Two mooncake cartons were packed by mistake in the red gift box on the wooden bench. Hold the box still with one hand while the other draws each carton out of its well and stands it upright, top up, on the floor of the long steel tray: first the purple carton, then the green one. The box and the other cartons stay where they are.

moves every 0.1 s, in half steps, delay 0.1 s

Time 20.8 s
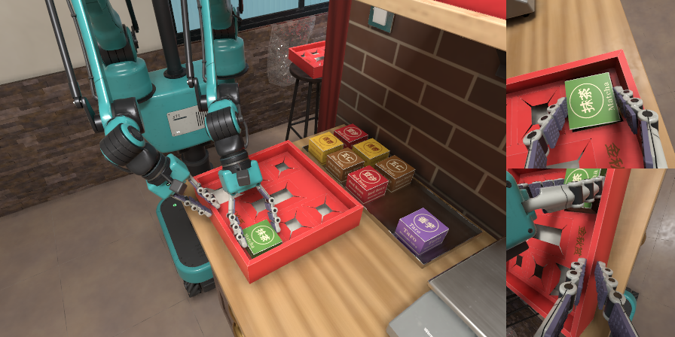C541 R465649388554584510426552458016e407529452 L495651369526582449411500454071e472537480

L505416503
L528406511
L557408521
R500498502 L589428531
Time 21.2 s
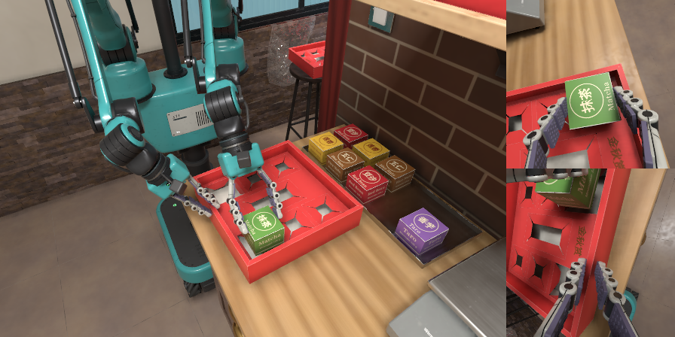C541 R465649388554584510426553458016e407529452 L498638369526582449411500454071e472531486

L608452538
L621474542
L625486543
L627492543500500500500
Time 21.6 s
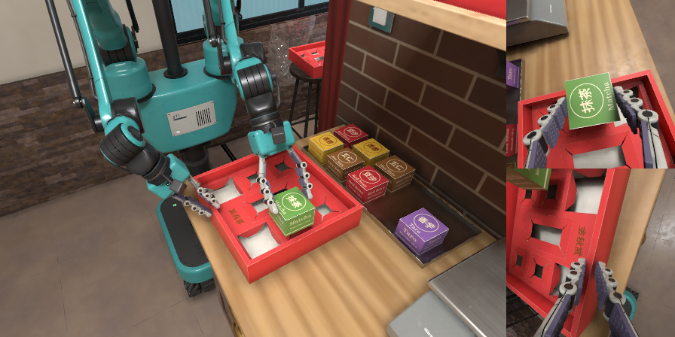C541 R465649388554584510426552458016e407529451 L516631375526582449411500454071e479525493

L629496544
L629496544
L627496545
L627496545
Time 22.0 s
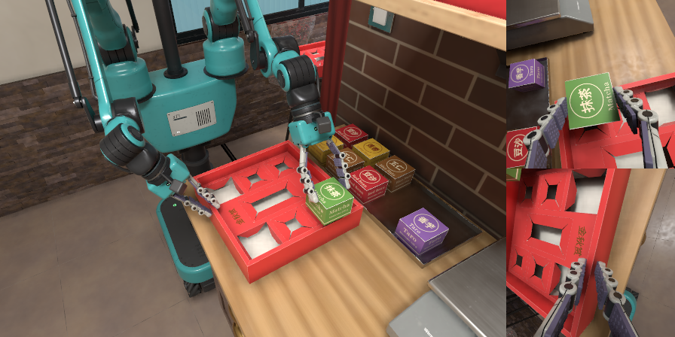C541 R465649388554584510426552458016e407529452 L538631381526582449411500455071e487525496

L627498545500500498500
L625502543
L621506542
L612510539
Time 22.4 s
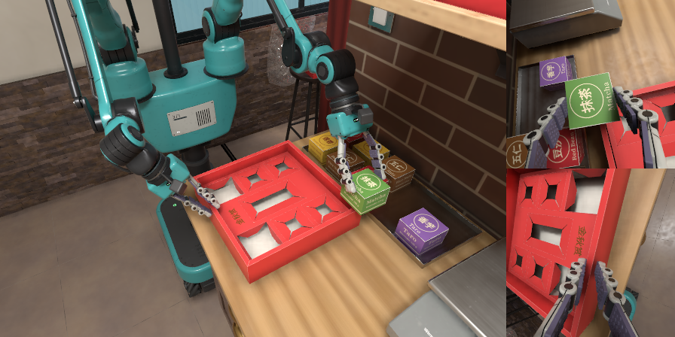C541 R465649388554584510426552458016e407529452 L559631388526582449411500455071e496526498

L598512536500502500500
L581512529
L562510522
L538506514
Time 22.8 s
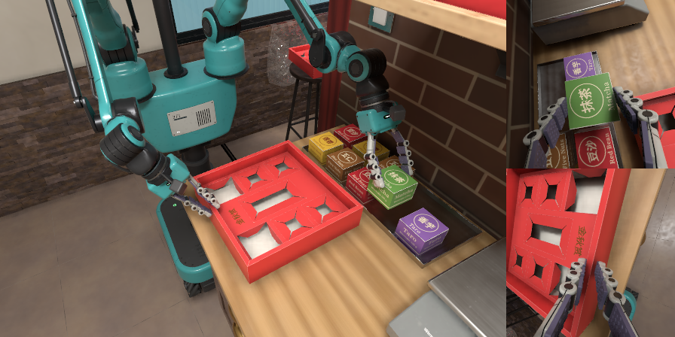C541 R465649388554584510426552458016e407529452 L576634393525582449410500456071e504530499

L516500508
hold
hold
L500496502
hold
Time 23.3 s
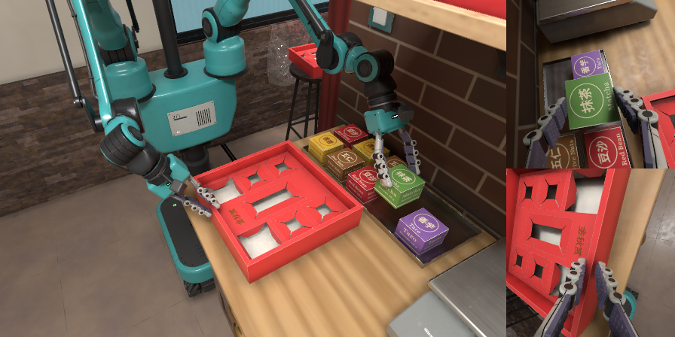C541 R465649388554584510426552458016e407529452 L579635395525582449410500456071e507532499

L500502502
L500514502498500500500
L498534500
L498552500
L498562501
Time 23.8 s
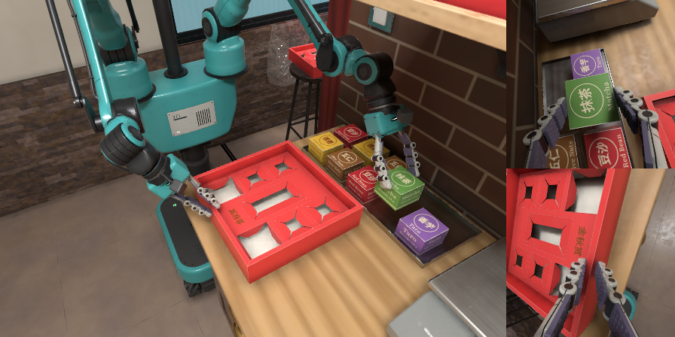C541 R465649388554584510426552458016e407529452 L579637395525582448410500456071e508533498

L500562502
L500552502
L500540502
L498526501
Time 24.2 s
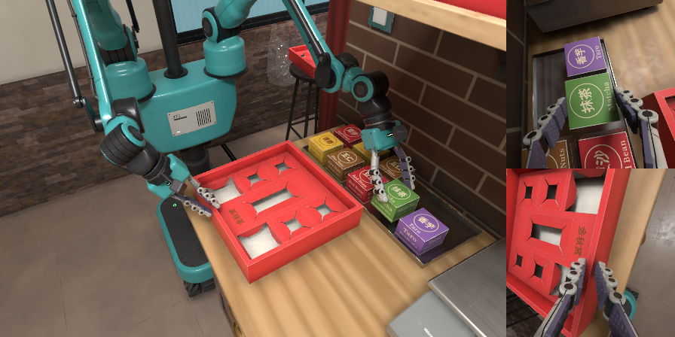C541 R465649388554584510426552458016e407529452 L579648394525582448410500456071e511539494

L498514501
L498506501500500500521
hold
hold
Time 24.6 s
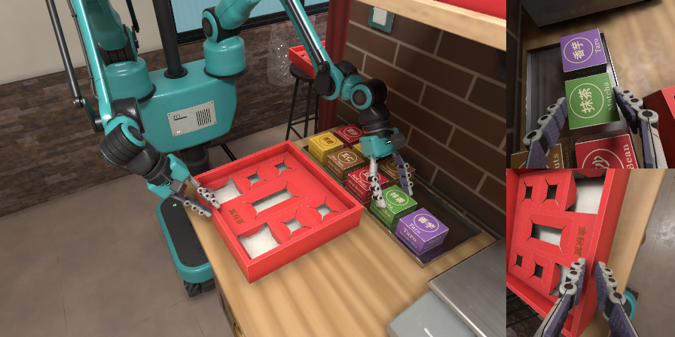C541 R465649388554584510426552458016e407529452 L579652394525582448410500456071e512541493

L500498502
hold
hold
hold
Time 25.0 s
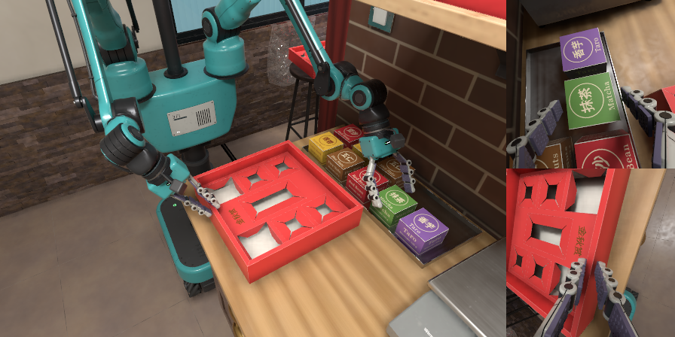C541 R465649388554584510426552458016e407529452 L579653394525582448410500456092e512541493

hold
hold
hold
L498496501
L496496501
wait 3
R500498502500500500525 L497476505
R498496501 L493454511
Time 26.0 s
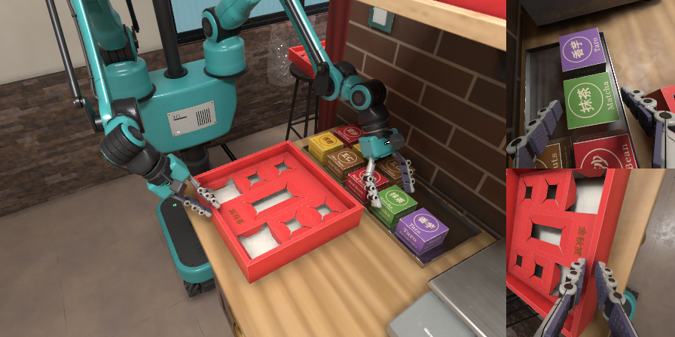C541 R465649388554584510426552458016e407529452 L579653394525582448410500456092e512541493

R492484500 L486428521
R482470499 L477416533
R468450496 L459412547
R458436493 L444418558
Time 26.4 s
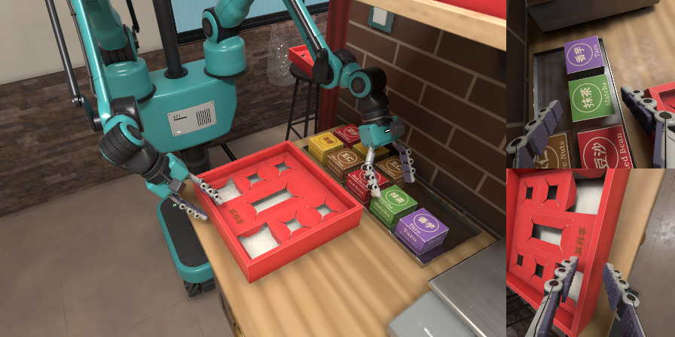C541 R464647387553584510426552458041e406528452 L577643397525582448410500456092e508534497

R451424491 L436430564
R449418491 L435446562
R453424492 L443460553
R462438494 L454470544
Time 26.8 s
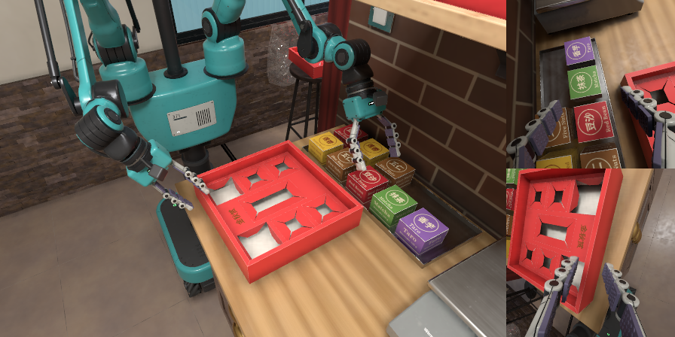C541 R457636386553584510426552458041e401522458 L568631407526582448410500456092e500522507

R476460498 L470480527
R488480499
hold
L500496502
